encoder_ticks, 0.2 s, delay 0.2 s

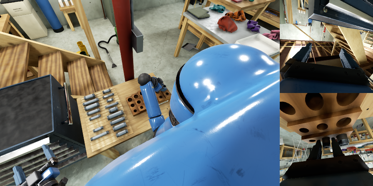R joints 24 -1 115 -45 -103 68, 343 -502 934, -20 -66 -72, 96 -30 0, 34. L joints 6 -44 143 3 -13 -3, 398 244 1079, 99 9 -5, -9 100 0, 94. Torso joints 698. Base. Head -42 56. Camera 83 -47 1611, 41 -37 -83, -67 -75 0
2325,2042,3354,1540,880,2822,34,2111,1552,3679,2077,1904,2018,94,698,0,0,2048,1572,2691

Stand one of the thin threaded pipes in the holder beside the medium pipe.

2289,2067,3384,1558,820,2815,34,2112,1552,3678,2078,1904,2016,94,698,0,0,2048,1572,2691
